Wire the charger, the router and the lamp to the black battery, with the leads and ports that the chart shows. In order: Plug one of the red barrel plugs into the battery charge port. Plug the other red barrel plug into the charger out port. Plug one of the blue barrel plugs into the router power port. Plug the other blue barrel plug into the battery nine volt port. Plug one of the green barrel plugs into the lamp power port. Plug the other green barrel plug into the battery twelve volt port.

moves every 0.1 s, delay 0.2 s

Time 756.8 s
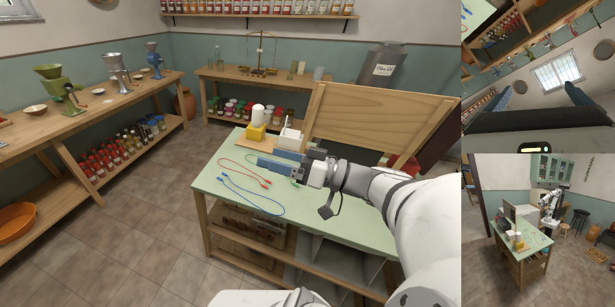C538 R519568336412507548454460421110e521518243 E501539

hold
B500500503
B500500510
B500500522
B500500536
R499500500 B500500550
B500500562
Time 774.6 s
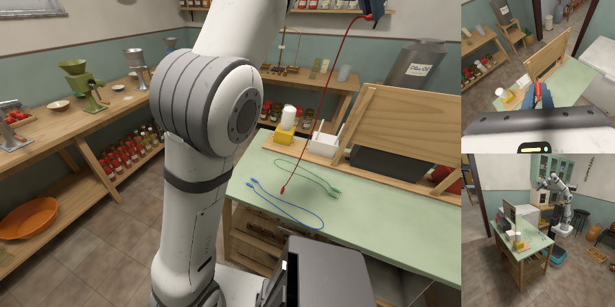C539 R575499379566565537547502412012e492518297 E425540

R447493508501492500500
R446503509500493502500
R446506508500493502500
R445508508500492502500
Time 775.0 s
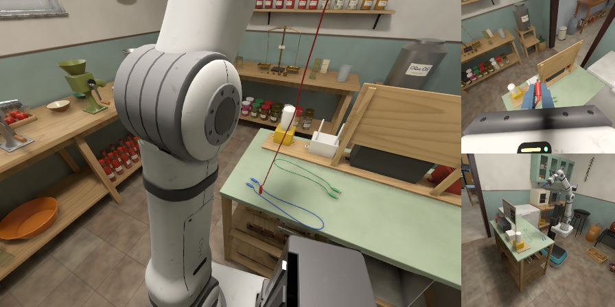C539 R555492383564561548559501420012e483515290 E425540

R445509508500492502500
R446511508500492502500
R446511508500491502500
R446512508500490502500
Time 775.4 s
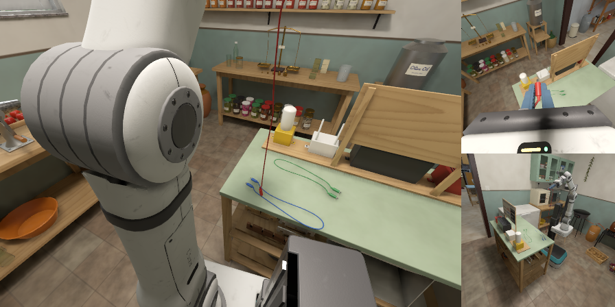C539 R531495385557562555568503427012e477514280 E425540

R446513509499491502500
R446514509499491502500
R446515509499490502500
R447516508499490502500
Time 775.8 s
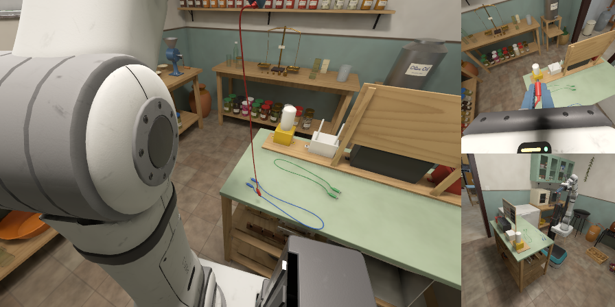C539 R507501388548563561577503436012e476514274 E425540

R447517508499490501500
R447518509499491501500
R447518508498491501500
R447519508498491500500
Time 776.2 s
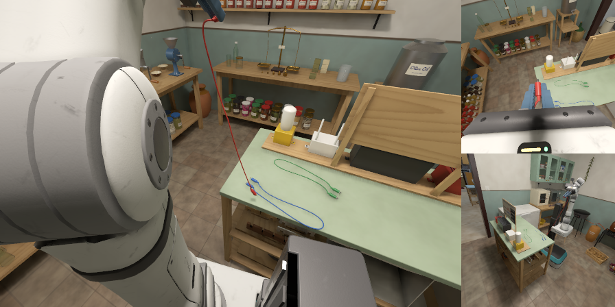C539 R483508391538564566585503448012e476514271 E425540

R447520508498492500500
R448521508498492500500
R449521508499492500500
R451521508499493500500
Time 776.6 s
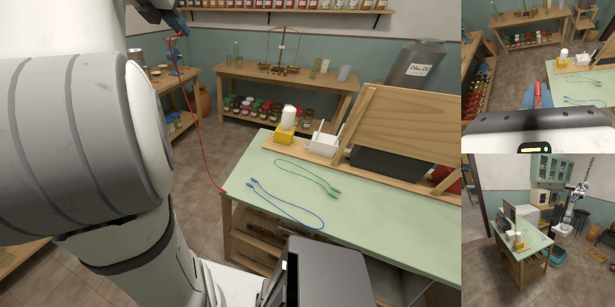C539 R460516393530566569591502459012e475514275 E425540

R453520507499494500500
R463516506499496499500
R475511503499497499500
R487505501
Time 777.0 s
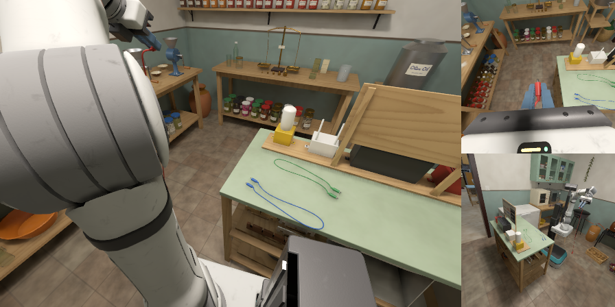C539 R439525396524567571595500467012e472514280 E425540

hold
hold
hold
hold
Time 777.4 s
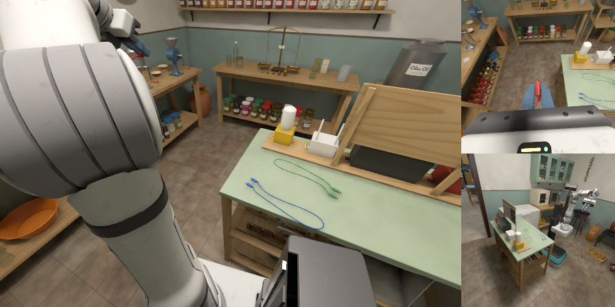C539 R434527396523567570595499469012e471514281 E425540

hold
hold
hold
hold
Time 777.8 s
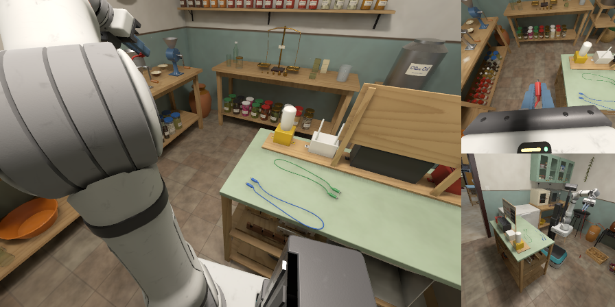C539 R434527396523567571595499469012e471514281 E425540

hold
hold
hold
B502500499
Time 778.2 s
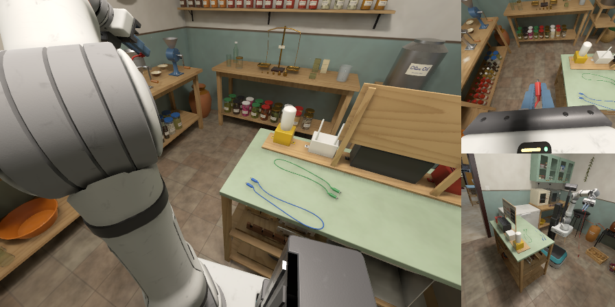C539 R434527396523567571595499469012e471514281 E425540

B506500494
B513500488
B520500478
R498501501 B526499469
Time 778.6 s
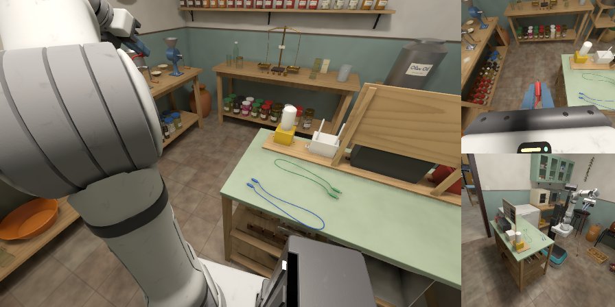C539 R434527396523567571595500469012e470514282 E425540

R500501501 B532499461
B539498455
B544498449
R499500501 B547498443
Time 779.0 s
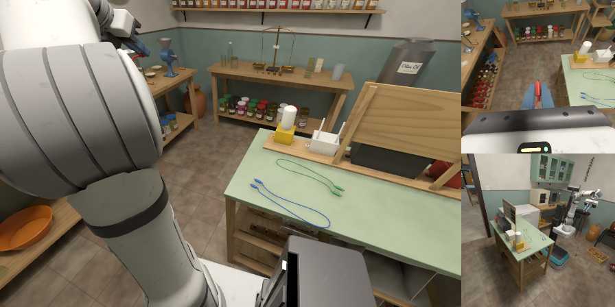C539 R434527396523567571595500469012e471514281 E425540

B550497439
B553496436
B554495433
B554494431
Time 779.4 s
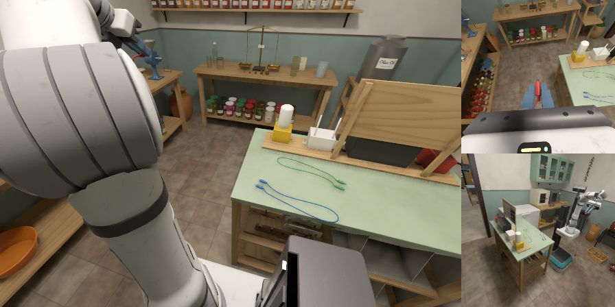C539 R435527397523567571595500469012e468514282 E425540

B555493433
B553492436
B549493441
B546492450
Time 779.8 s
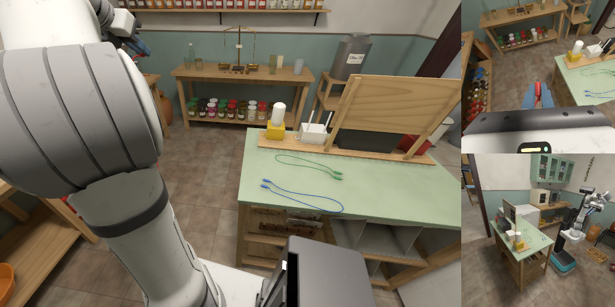C539 R435527397523567571595499469012e469514282 E425540

B542490463
B536491471
R501499498 B530490478
B525489488
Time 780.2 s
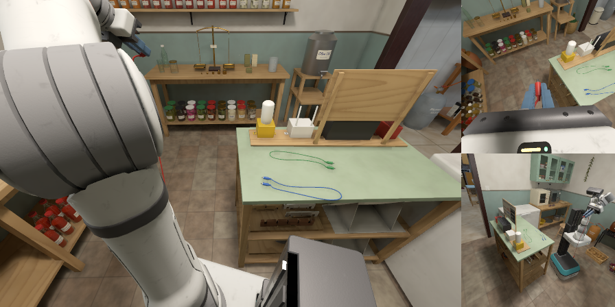C539 R435527397523567570595499469012e470514281 E425540

R499500500 B519489495
B513489500
hold
B504489502
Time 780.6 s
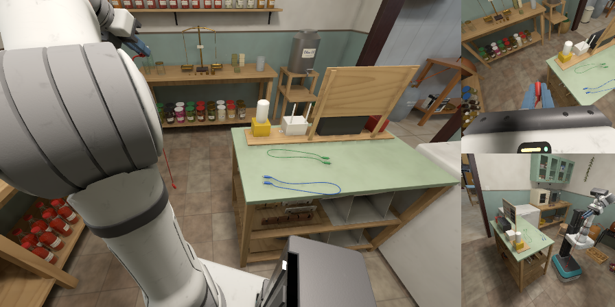C539 R434527396523567570595499469012e471514281 E425540

B505489501
R500500500 B506489499
B507489498
B508489496
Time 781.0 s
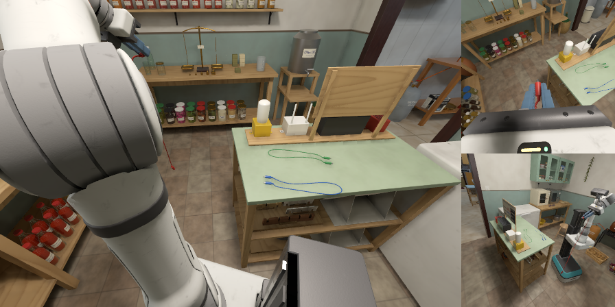C539 R434527396523567571595500469012e471514281 E425540

B509489494
B509489492
B510489492
B512489491
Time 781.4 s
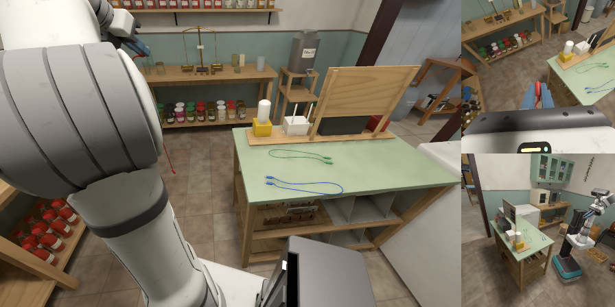C539 R434527396523567571595499469012e471514281 E425540

B512489493
B512489494
B513489493
B514489494
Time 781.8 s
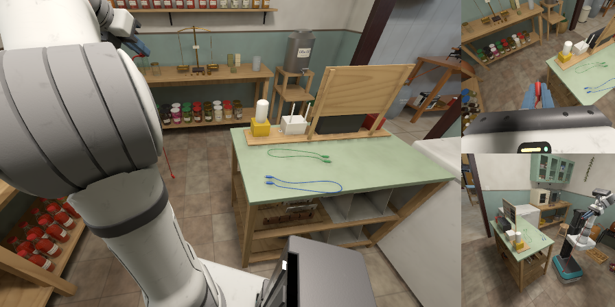C539 R434527396523567570595499469012e471514281 E425540

B514489494
B514489494
B514489494
B514489494
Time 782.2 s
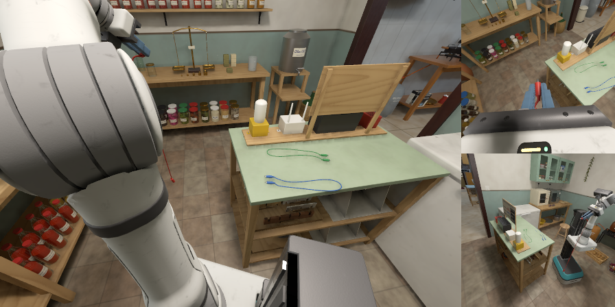C539 R434527396523567570595499469012e470514281 E425540

B514489494
B514489494
B514489495
B513489496
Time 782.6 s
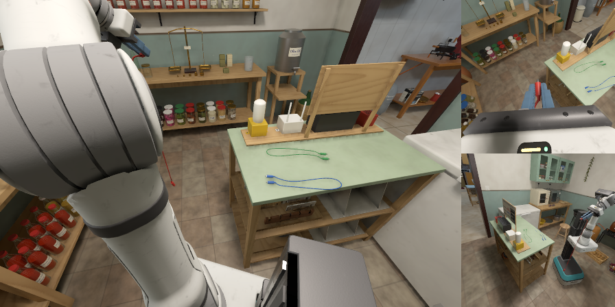C539 R434527396523567571595499469012e470514281 E425540

B512489496
B512489496
B511489496
B510489496
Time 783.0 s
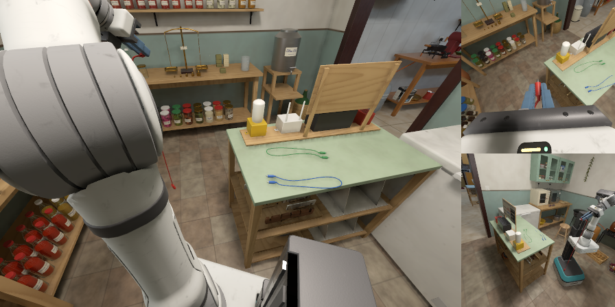C539 R434527396523567571595499469012e470514281 E425540

B509489495
B508489496
B507489495
B506489495
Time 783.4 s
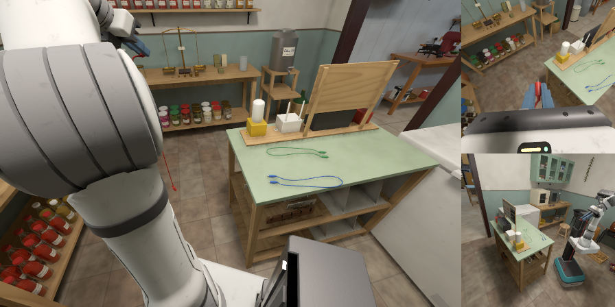C539 R434527396523567570595499469012e471514281 E425540

B505488495
B505488495
hold
hold
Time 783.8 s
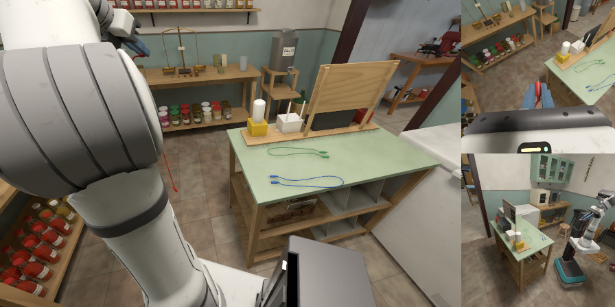C539 R434527396523567571595499469012e471514281 E425540

hold
B503488497
B504488496
hold
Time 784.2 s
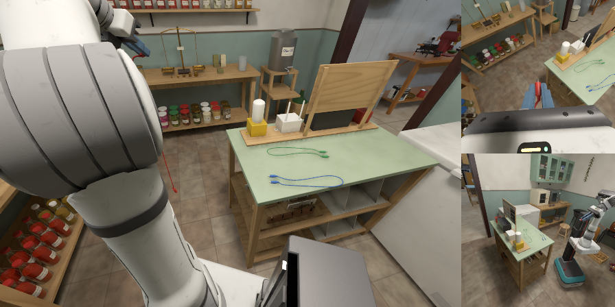C539 R434527396523567571595499469012e471514281 E425540

B504488497
B505488497
B505489498
B505489498
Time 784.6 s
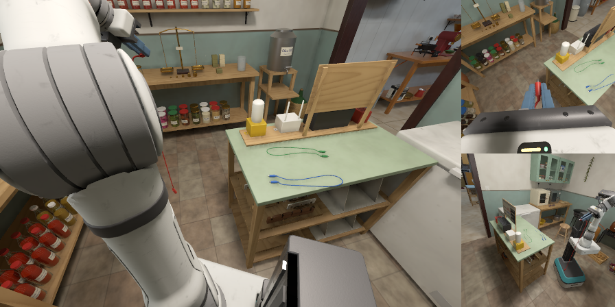C539 R434527396523567571595500469012e471514281 E425540

B506489497
B506489497
B506489498
B507489497
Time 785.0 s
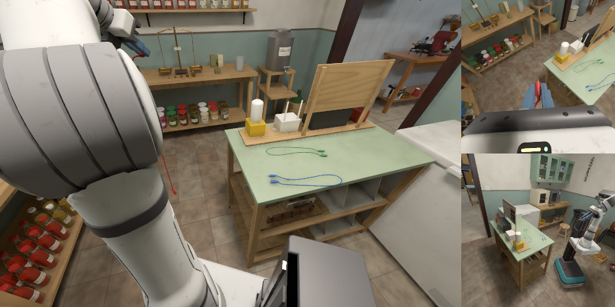C539 R434527396523567571595499469012e471514281 E425540

B507489497
B507489498
B507489497
B507489497
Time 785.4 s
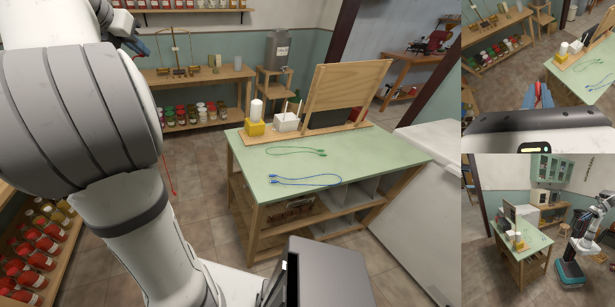C539 R434527396523567570595499469012e471514281 E425540

B507488497
B507488496
B507488496
B508488496
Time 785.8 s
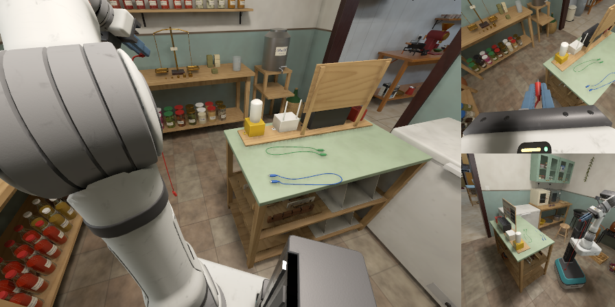C539 R434527396523567570595499469012e471514281 E425540

B508488496
B508488497
B507488496
B507488496
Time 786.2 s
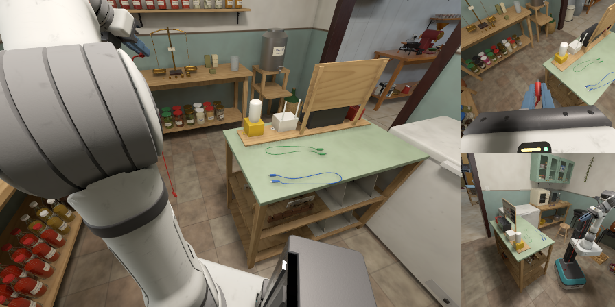C539 R434527396523567570595499469012e471514281 E425540

B508488495
B508488495
B507488496
B507488496
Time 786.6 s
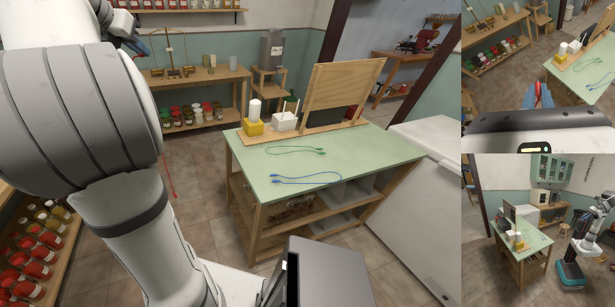C539 R434527396523567570595499469012e471514281 E425540

B507488495
B506488496
B506488496
B506488494
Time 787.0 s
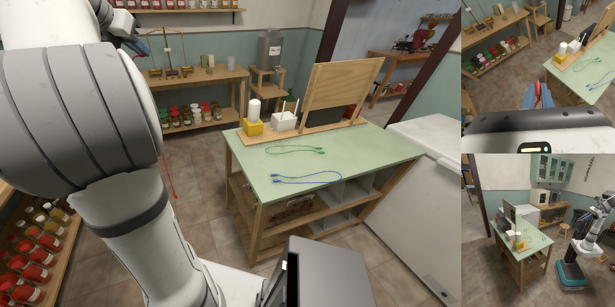C539 R434527396523567570595499469012e471514281 E425540

B506487495
B506487496
B505487497
B505487497
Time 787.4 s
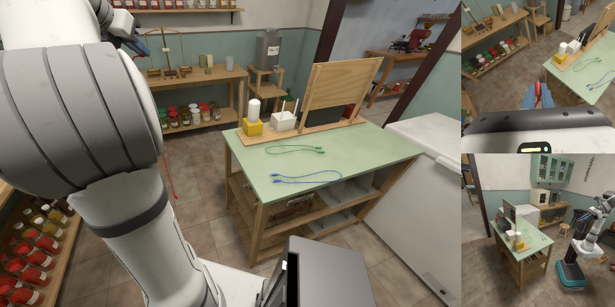C539 R434527396523567570595499469012e471514281 E425540

B505487496
B504487497
B504487497
B504487497
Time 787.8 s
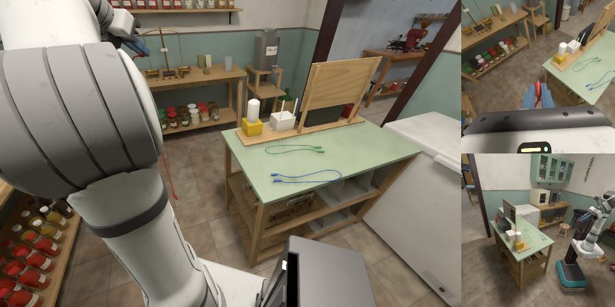C539 R434527396523567570595499469012e471514281 E425540

B503487498
B503487498
hold
hold
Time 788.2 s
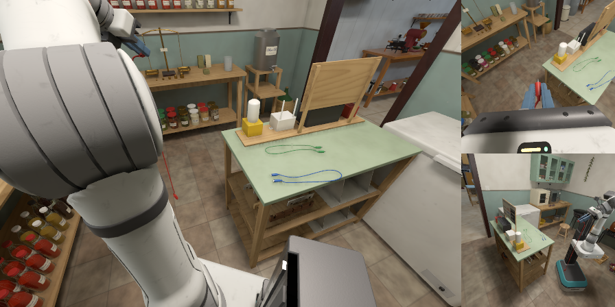C539 R434527396523567570595499469012e471514281 E425540

B502488498
B504488496
B507487493
B511488492
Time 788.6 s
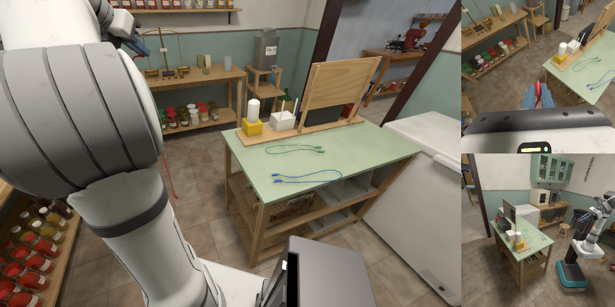C539 R434527396523567571595499469012e471514281 E425540

B515488493
B518488494
B522489493
B526489490
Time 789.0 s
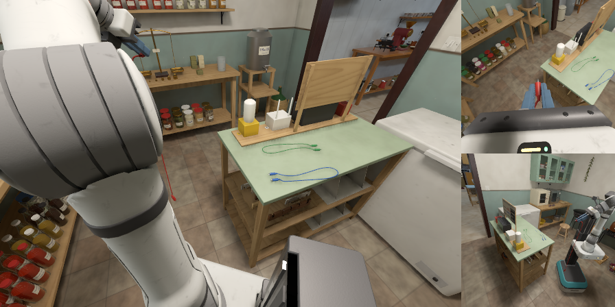C539 R434527396523567570595499469012e470514282 E425540

B529489487
B532490484
B535490479
R500501501 B538490477
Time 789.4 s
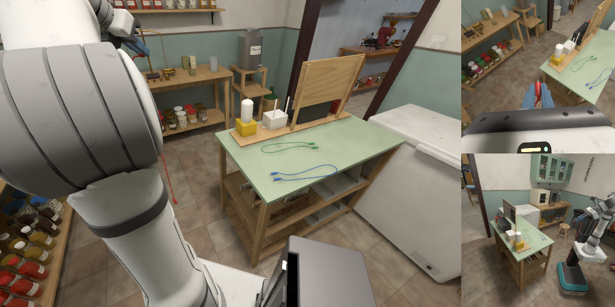C539 R434527396523567570595499469012e469514282 E425540

B541490472
B544490469
B546490464
B548491461
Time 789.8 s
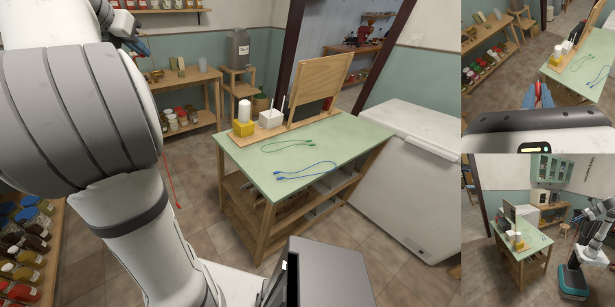C539 R434527396523567571595500469012e471514281 E425540

B550490458
R500500501 B552490456
B554490454
B555490452
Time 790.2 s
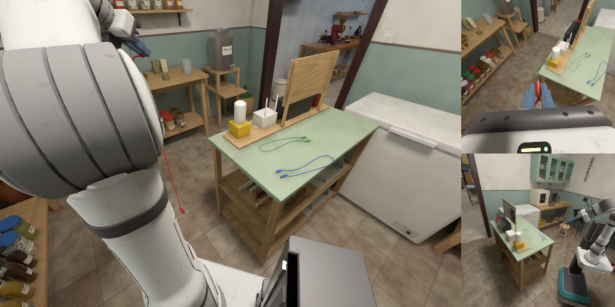C539 R434527396523567571595500469012e471514281 E425540

B556490451
B557489447
B558489445
B558489445
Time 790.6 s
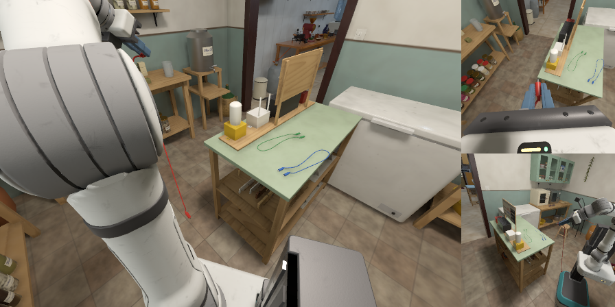C539 R435527397523567571595500469012e468514283 E425540

B558489448
B559488448
B559488447
B557488447
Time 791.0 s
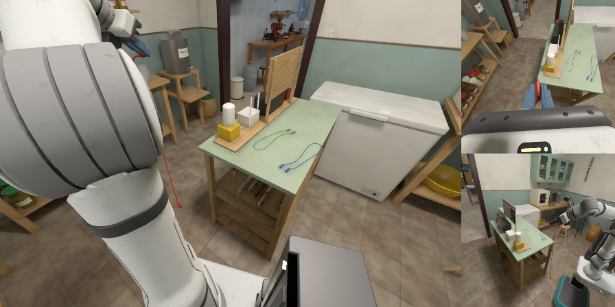C539 R435526397523567571595500469012e468514283 E425540

B557487448
B556485449
B554486450
B552485451
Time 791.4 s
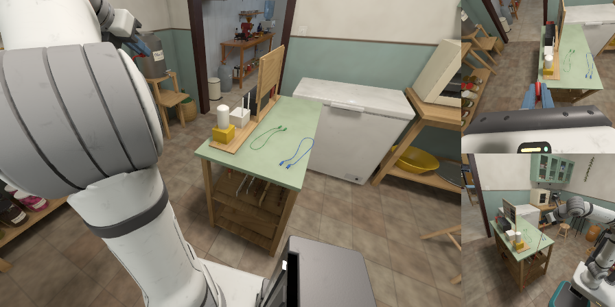C539 R435527397523567571595500469012e468514282 E425540

B552484455
B550484456
B547484458
B546483462
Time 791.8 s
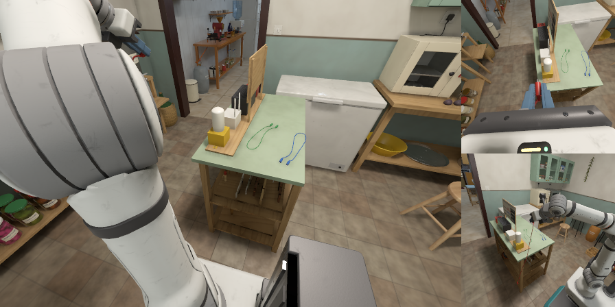C539 R435527397523567570595499469012e469514282 E425540

B544482463
B542482465
B539482469
B537482472
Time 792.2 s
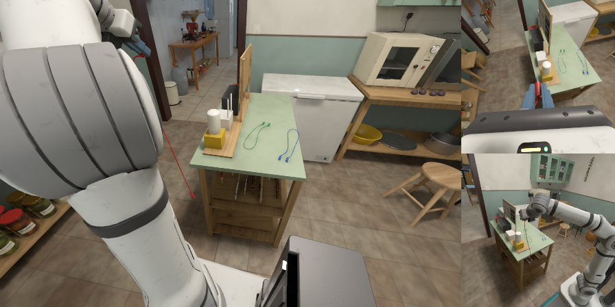C539 R435527397523567570595499469012e469514282 E425540

B535481473
B533481474
B530481479
B527481482
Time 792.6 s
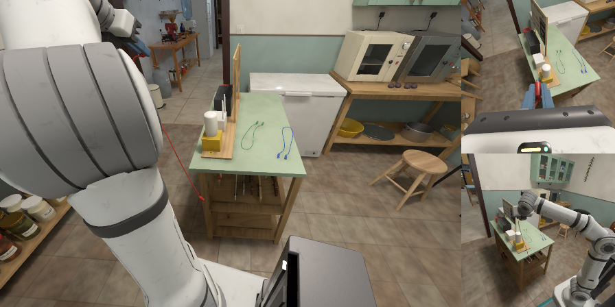C539 R435527397523567571595499469012e470514282 E425540

B524480486
R500500500 B522480490
B519480496
B515480499
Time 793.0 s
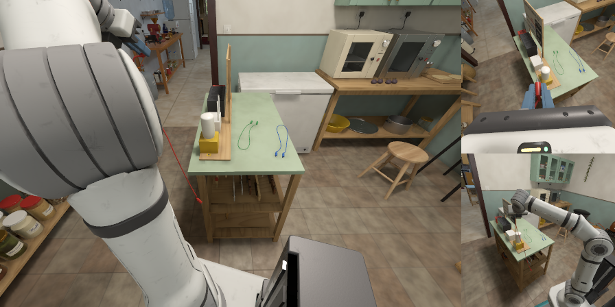C539 R435527397523567570595499469012e470514281 E425540

B512480503
R501499499
B506480505
B507480503
